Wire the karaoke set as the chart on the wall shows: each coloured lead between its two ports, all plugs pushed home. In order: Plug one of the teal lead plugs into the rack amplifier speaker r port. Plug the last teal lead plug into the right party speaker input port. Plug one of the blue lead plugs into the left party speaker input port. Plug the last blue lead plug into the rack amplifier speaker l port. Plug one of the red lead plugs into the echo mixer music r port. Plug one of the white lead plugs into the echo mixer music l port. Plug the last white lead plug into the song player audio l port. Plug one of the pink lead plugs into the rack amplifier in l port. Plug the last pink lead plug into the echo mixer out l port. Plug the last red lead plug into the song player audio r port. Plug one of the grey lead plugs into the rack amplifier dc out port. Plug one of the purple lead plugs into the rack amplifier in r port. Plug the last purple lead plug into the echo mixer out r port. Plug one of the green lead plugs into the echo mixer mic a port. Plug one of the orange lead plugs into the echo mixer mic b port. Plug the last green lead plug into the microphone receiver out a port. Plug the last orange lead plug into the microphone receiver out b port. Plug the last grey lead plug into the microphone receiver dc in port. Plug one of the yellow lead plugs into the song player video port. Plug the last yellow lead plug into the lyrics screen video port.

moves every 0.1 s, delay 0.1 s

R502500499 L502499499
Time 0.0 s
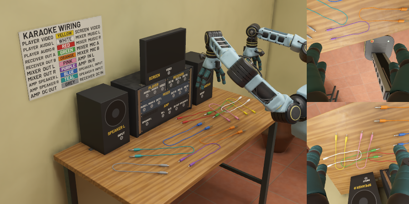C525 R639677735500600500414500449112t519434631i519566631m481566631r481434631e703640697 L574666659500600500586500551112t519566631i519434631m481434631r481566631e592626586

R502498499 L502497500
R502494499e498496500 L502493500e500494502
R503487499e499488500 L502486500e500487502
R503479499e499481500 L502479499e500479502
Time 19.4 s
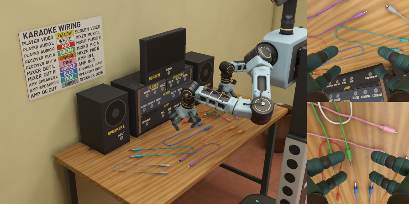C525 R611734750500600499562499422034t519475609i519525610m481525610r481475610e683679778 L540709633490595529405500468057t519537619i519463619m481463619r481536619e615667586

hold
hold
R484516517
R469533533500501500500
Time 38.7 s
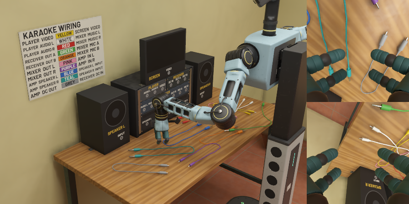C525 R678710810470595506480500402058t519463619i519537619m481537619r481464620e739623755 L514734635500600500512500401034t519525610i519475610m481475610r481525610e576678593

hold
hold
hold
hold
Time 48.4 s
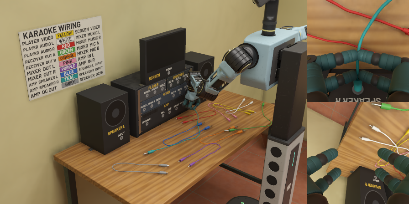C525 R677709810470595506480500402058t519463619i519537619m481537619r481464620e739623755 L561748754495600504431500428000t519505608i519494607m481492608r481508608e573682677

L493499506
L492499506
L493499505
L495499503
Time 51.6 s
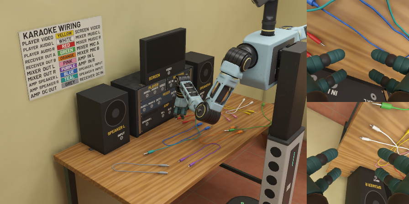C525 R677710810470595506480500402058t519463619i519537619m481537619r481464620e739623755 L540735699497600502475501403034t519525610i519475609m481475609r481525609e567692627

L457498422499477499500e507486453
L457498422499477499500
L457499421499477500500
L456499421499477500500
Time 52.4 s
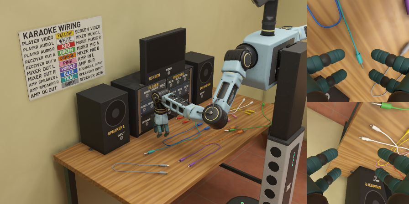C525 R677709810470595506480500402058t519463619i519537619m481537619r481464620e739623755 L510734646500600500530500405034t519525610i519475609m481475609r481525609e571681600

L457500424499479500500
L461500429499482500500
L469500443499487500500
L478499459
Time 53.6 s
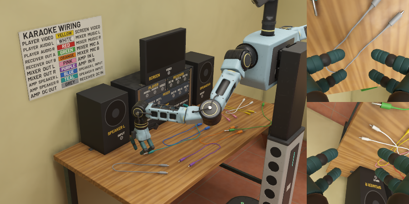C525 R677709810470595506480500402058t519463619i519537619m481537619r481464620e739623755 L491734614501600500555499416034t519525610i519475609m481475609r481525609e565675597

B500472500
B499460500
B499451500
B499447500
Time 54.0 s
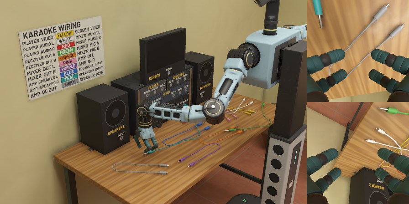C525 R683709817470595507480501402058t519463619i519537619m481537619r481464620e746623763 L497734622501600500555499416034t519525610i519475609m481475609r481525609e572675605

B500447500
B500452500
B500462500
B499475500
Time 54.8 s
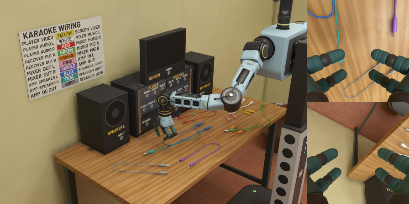C525 R703709839470595506480500402058t519463619i519537619m481537619r481464620e765623784 L518734644501600499555499416034t519525610i519475609m481475609r481525609e592675627

hold
hold
hold
hold
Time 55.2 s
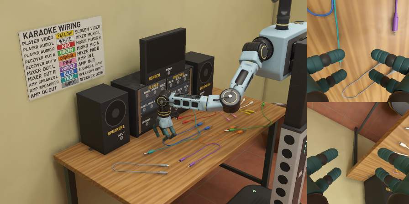C525 R703709839470595506480500402058t519463619i519537619m481537619r481464620e765623784 L518734644501600499555499416034t519525610i519475609m481475609r481525609e592675627

hold
L491521509
L483541519500501500500
L477553528
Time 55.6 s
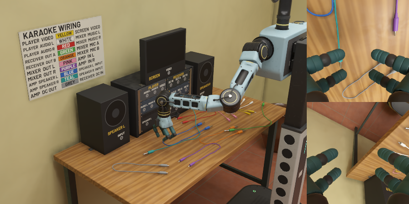C525 R703709839470595506480500402058t519463619i519537619m481537619r481464619e765623784 L517735644501600500555499416034t519525610i519475609m481475609r481525609e591675628

L475553530501502501500
L481537523
hold
hold
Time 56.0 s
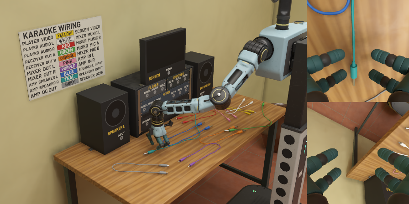C525 R703709839470595506480500402058t519463619i519537619m481537619r481464620e765623784 L509753653502600500553499416034t519525610i519475609m481475609r481525609e581678642

L500501501
hold
hold
L500505499t500496500i500505500m500505500r500495500
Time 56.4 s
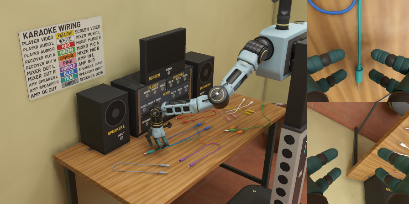C525 R703709839470595506480500402058t519463619i519537619m481537619r481464620e765623784 L509753654500600500553500415034t519525610i519475609m481475609r481525609e581678643

L500509498
L500513497500501500500t500496500m500505500
L499514497t500494500i500505500m500505500r500495500
L499513498i500505500m500505500r500495500
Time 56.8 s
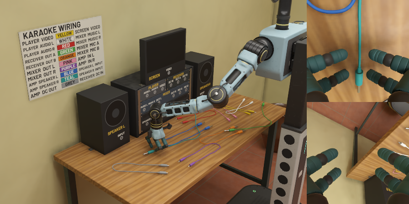C525 R703709839470595506480500402058t519463619i519537619m481537619r481464620e765623784 L508756654501600500553500415026t519521610i519479609m481480609r481521609e580678645

L500511498t500494500i500505500m500505500r500495500
L500508499t500494500i500505500m500505500r500495500
L501509499t500495500i500505500m500505500r500495500
Lt500495500i500505500m500505500r500495500
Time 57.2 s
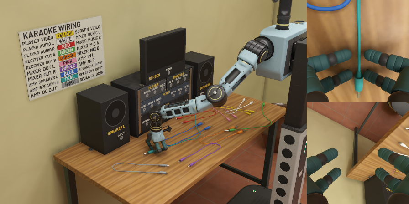C525 R704710839470595506480500402058t519463619i519537619m481537619r481464620e765623784 L508759653500600500553500415014t519515609i519484609m481485609r481516609e579678646

Lt500496501i500504501m500504501r500496501
Lt500496501i500504501m500504501r500496501
Lt500496501i500504501m500501501r500499501
Lt500496501i500504501m500498501r500502501
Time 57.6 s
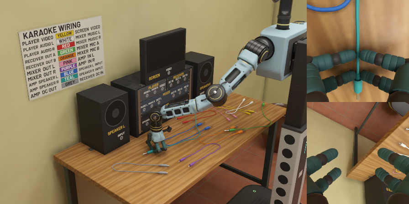C525 R704710839470595506480500402058t519463619i519537619m481537619r481464620e765623784 L508759653500600500553500415002t519508608i519490608m481490608r481510608e579678647

Lt500496501i500504501
Lt500501501i500500501m500499501r500501501
Lt500498498i500505497m500505497r500495497
Lt500494495i500510492m500511493r500489493
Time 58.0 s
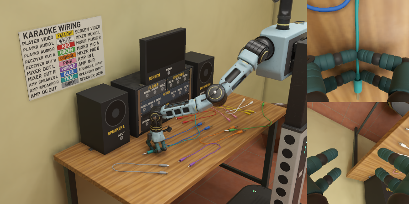C525 R704710839470595506480500402058t519463619i519537619m481537619r481464620e765623784 L508759653500600501553500415000t519506608i519491608m481489608r481511608e579678647

L501506499t500491493i500514489m500514490r500486490
L501501499
L501496499t500493495i500512492m500512492r500488492
L501488499
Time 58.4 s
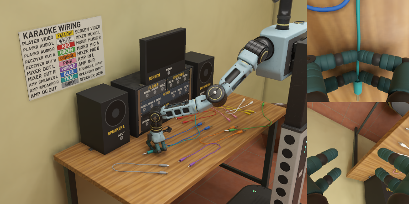C525 R704710839470595506480500402058t519463619i519537619m481537619r481464620e765623784 L508759653500600500552500415000t519505606i519494606m481492606r481508606e579678646

L503478501500501500500
L512463508500504500500t500495496i500508494m500509494r500491494
L524451516500507500500t500494496i500509493m500510493r500490493
L537445526500512500500t500493495i500511492m500511492r500489492
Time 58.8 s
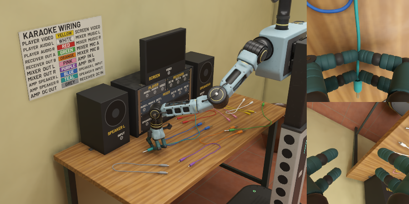C525 R703709839470595506480500402058t519463619i519537619m481537619r481464620e765623784 L510751655500600500551500414000t519506607i519494607m481492607r481508607e584678639

L546444532500516500500t500492494i500512491m500513490r500487490
L552446537500519500500
L555447539500521500500e522499479
L555448540500521499500e516498485
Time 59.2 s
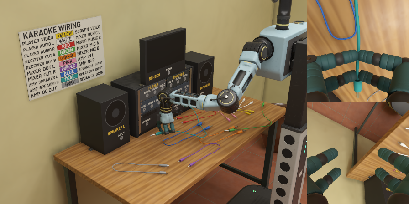C525 R703709839470595506480500402058t519463619i519537619m481537619r481464620e765623784 L522735664498600500537500407000t519506607i519494607m481492607r481508607e591678630

L555448540500521499500e505486482
L554448541500520499500e490469477
L554449542500521499500e476453476
L556452544500521499500e469452484
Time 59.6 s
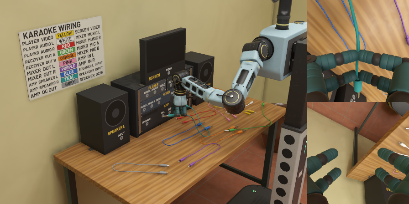C525 R703709839470595506480500402058t519463619i519537619m481537619r481464619e765623784 L539718677496600499515500401000t519506607i519494607m481492607r481508607e594674623

L556454546500521499500e462450495
L556457549501521498500e458455509
L554459549501521498500e459473524
L553461551501520498500i500512490e461496541
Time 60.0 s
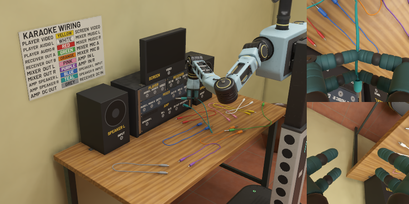C525 R703709839470595506480500402058t519463619i519537619m481537619r481464619e765623784 L557703693495600500491499400000t519505607i519494607m481492607r481508607e582658621

L552463553501520499500e463512557
L551463555501521500500e463514571
L550464556501522500500e464504580
L550464556500522501500e466490587
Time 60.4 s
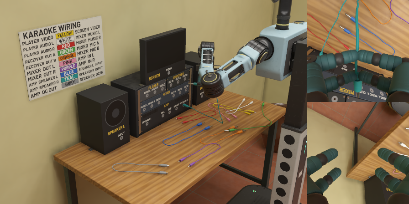C525 R703709839470595506480500402058t519463619i519537619m481537619r481464620e765623784 L577689712496600501466500406000t519505607i519494607m481492607r481508607e567660644

L551465557500522501500e470477588
L550471559501521501500e478465587
L549482560501521500500e488459582
L543504561501518500500e496458571
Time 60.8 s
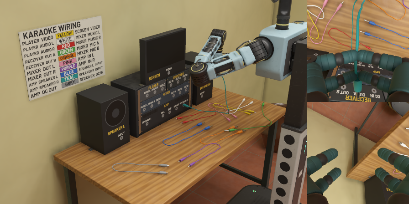C525 R703710839470595506480500402058t519463619i519537619m481537619r481464620e765623784 L591680729495600502447499415000t519505607i519494607m481492607r481508607e560654666

L535526559501514500500e504464561
L523547554501509500500e509485547
L514561548e513507536
L508570543e517521531
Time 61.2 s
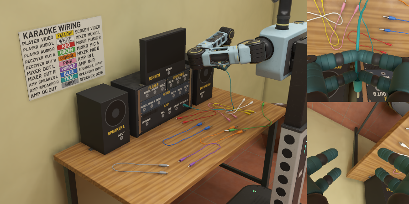C525 R704710840470595506480500402058t519463619i519537619m481537619r481464620e765623784 L604688751495600501433498426000t519505607i519494607m481492607r481508607e562644691

L506574541e520530527
L506575540e525535527
L505576540
L504576539
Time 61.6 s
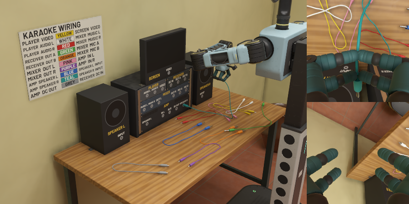C525 R703709839470595506480500402058t519463619i519537619m481537619r481464620e765623784 L606709764496600501433498426000t519505607i519494607m481492607r481508607e567652699

L500576537
L495573534
L490569530
L487555523
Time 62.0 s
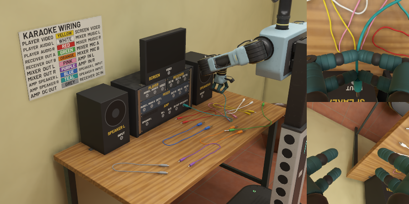C525 R703710839470595506480500402058t519463619i519537619m481537619r481464620e765623784 L606734777496600501432498426000t519505607i519494607m481492607r481508607e578662707

L488539515
L492521507t500492494
hold
L498503500
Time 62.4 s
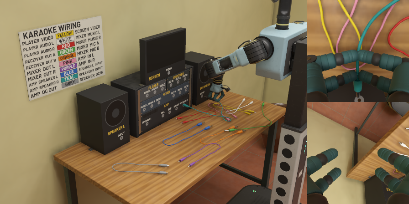C525 R703710839470595506480500402058t519463619i519537619m481537619r481464620e765623784 L602749783496600502432499426000t519505607i519494607m481492607r481508607e587668712

Lt500494497i500508494m500509494r500491494
Lt500497499i500504497m500505497r500495497
Li500505497
Lt500496498m500506496r500494496
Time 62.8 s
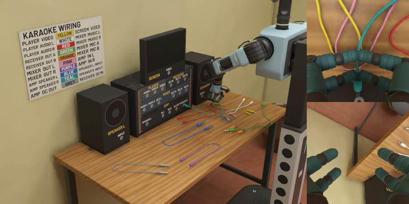C525 R703710839470595506480500402058t519463619i519537619m481537619r481464620e765623784 L602750783496600503432499426000t519505608i519493608m481491608r481508608e587668712

hold
hold
L499499499501500500500
L497498499502501501500m500507496
L495498500
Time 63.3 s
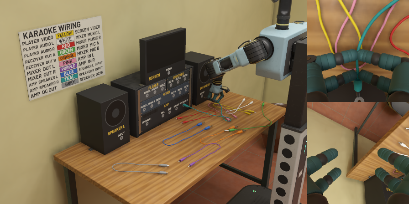C525 R703710839470595506480500402058t519463619i519537619m481537619r481464620e765623784 L602750783496600503432499426000t519505608i519493608m481491608r481509608e587668712

L494497500502501502500
L493498501502501502500
L494498502
L494498503
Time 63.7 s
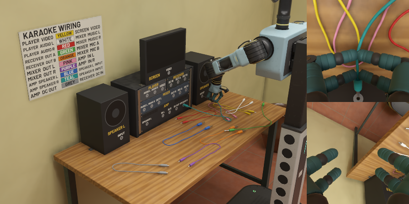C525 R703710839470595506480500402058t519463619i519537619m481537619r481464619e765623784 L600749784494600505431500427000t519505608i519493608m481491609r481509608e586667711

L495498504
L495498504
L495498504
L494498504
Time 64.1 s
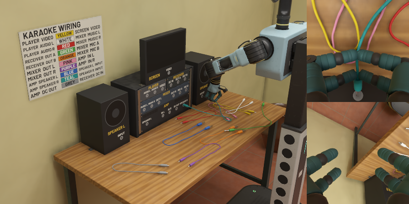C525 R703710839470595506480500402058t519463619i519537619m481537619r481464620e765623784 L598749785493600506431500428000t519505608i519493608m481491609r481509608e587667712

L494499504
L494499504
L494499504t500496497i500507495m500508495r500493495
L493499505t500495496i500509494m500509494r500491494
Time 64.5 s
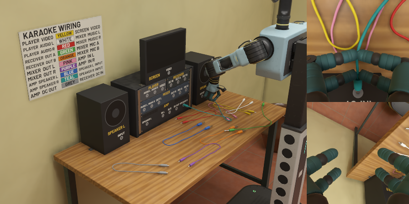C525 R704709839470595506480500402058t519463619i519537619m481537619r481464620e765623784 L597749787493600506431500428000t519505608i519493608m481491609r481509608e588667713

L493500505t500494495i500510492m500510492r500490492
L493499504t500493494i500511491m500512491r500488491
L493499505t500492494i500512490m500513490r500487490
L492499506t500491493i500513489m500514489r500486489
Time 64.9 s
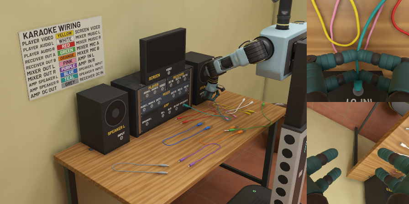C525 R704709839470595506480500402058t519463619i519537619m481537619r481464620e765623784 L595749788493600506431500428000t519505608i519493608m481492608r481508608e589666715

L490500507
L490500507
L490499506
L492499505
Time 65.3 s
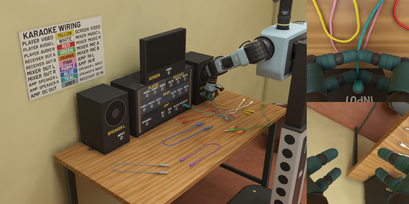C525 R704709839470595506480500402058t519463619i519537619m481537619r481464620e765623784 L594749790493600506431500428000t519505608i519493608m481492608r481508608e590666716

hold
hold
L496499502
L497499500
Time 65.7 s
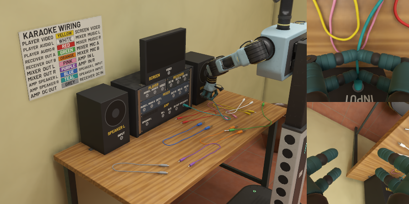C525 R704709839470595506480500402058t519463619i519537619m481537619r481464620e765623784 L593749790493600507431500427000t519505608i519493608m481492608r481508608e591666716

L499499498
L500499498
L500499498
L500499498
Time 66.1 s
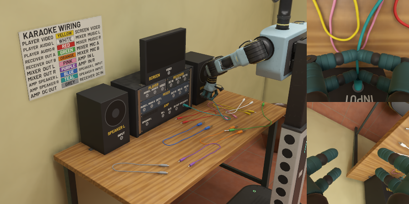C525 R703710839470595506480500402058t519463619i519537619m481537619r481464620e765623784 L594749790493600507431500427000t519505608i519493608m481492608r481508608e590666716

hold
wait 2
Lt500494495i500510491m500511491r500489491
L499499499t500505499i500498497m500499497r500501497
Lt500514501i500485501m500487501r500513501
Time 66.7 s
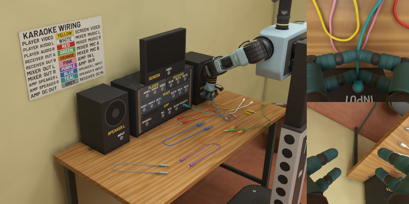C525 R703710839470595506480500402058t519463619i519537619m481537619r481464619e765623784 L594749790493600506431500427000t519505608i519493608m481492608r481508608e590666715

L500498499t500517502i500481502m500483501r500517501
L503492495t500518502i500482503m500483502r500517502
L509485490500502500500t500510501i500491501m500491501r500509501e485494493
L517475476500510499500t500504500e471490482
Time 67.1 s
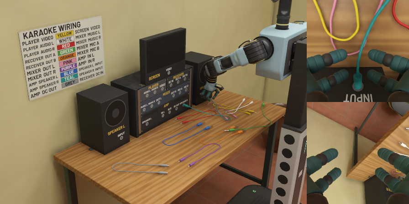C525 R703710839470595506480500402058t519463619i519537619m481537619r481464620e765623784 L594748790493600506431500428031t519524610i519476610m481476609r481524609e589666715

L525469461499522499500
L530471444498539498500
L532477431497553498500
L533485424496562499500
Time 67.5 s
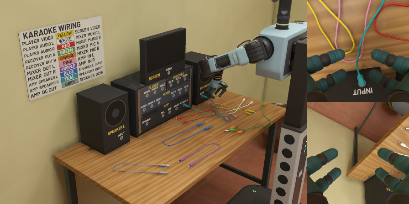C525 R703710839470595506480500402058t519463619i519537619m481537619r481464620e765623784 L602738777496600508414500450034t519525609i519475610m481475610r481525609e578662707

L531490422495565499500e472485465
L526493422494567500500e476483468
L516495425494566501500e478479470
L490496436494563501500
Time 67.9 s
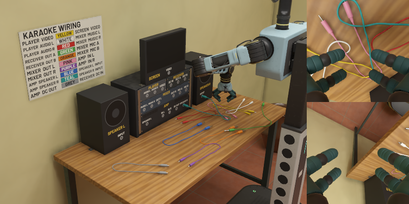C525 R703710839470595506480500402058t519463619i519537619m481537619r481464620e765623784 L611735753500600505402499521034t519525609i519475610m481475610r481525609e567658694

L466497451495555501500
L457499469496538500500
L463499482498522500500
L477500491
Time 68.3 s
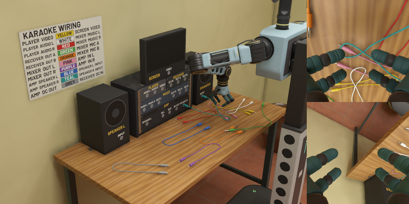C525 R703709839470595506480500402058t519463619i519537619m481537619r481464620e765623784 L602734738501600501429500570034t519525609i519475610m481475610r481525609e560650682

hold
hold
hold
hold
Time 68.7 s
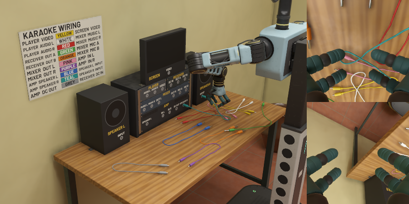C525 R703710839470595506480500402058t519463619i519537619m481537619r481464620e765623784 L598734737501600500432500574034t519525609i519475610m481475610r481525609e559648678

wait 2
B500501500
B500508500
B500522500
B501537499
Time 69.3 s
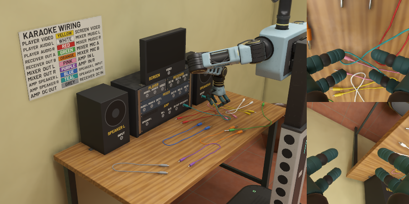C525 R703710839470595506480500402058t519463619i519537619m481537619r481464620e764623783 L597734736500600500432500574034t519525609i519475610m481475610r481525609e558648677

B501548499
B501555500
B501556500
L502499501 B501552500
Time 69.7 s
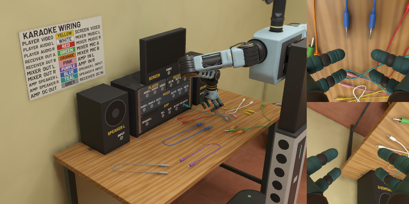C525 R689709824470595506480500402058t519463619i519537619m481537619r481464620e752623769 L583734721501600500432500574034t519525609i519475610m481475610r481525609e545648662

B500542500
B500529499
B500514499
hold
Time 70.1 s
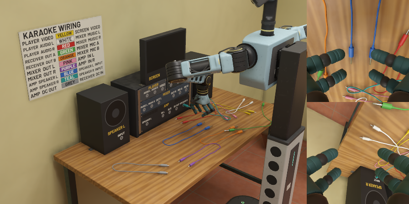C525 R676709809470595507480501402058t519463619i519537619m481537619r481464620e738623754 L570734706501600501433500574034t519525609i519475610m481475610r481525609e532648649

hold
hold
hold
hold
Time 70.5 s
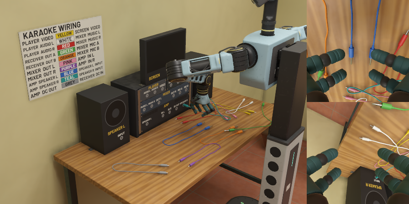C525 R677710810470595506480500402058t519463619i519537619m481537619r481464620e739623754 L571734708500600500433500574034t519525609i519475610m481475610r481525609e532648649

hold
hold
hold
hold
